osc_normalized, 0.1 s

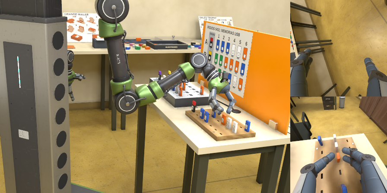R 179 -669 836, -68 -37 -63, -55 83 10, 18, tips 0 -18 146, 12 17 147, -12 17 146. L 510 221 700, 72 0 -69, -69 0 -72, 126, tips 0 75 145, 12 -74 147, -12 -74 147. Base. Camera -1029 -807 1263, 89 34 -31, 38 -93 5

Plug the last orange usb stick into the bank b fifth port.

[0.004, -0.001, -0.037, 0.000, 0.000, 0.000, 0.72, 0.000, 0.000, 0.000, 0.000, 0.000, 0.000, 0.000, 0.000, 0.000, 0.000, 0.000, 0.000, 0.000, 0.000, 0.000, -1.00, 0.000, 0.000, 0.000, 0.000, 0.000, 0.000, 0.000, 0.000, 0.000, 0.000, 0.000, 0.000]
